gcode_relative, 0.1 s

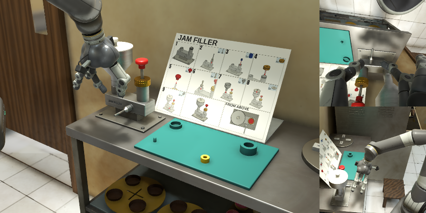R 485 22 157, 25 20 -95, -62 79 0, 45, tips 0 -35 176, 30 117 163, 0 33 178, -30 116 164. Base. Camera 261 -991 562, 32 85 -41, 93 -36 -1

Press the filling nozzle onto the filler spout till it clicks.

G91 G1 X-6.0 Y-4.0 Z4.9 A-0.6 B0.9 C0.0 S49.6
M100 (ring) 0.0 1.6 -1.5
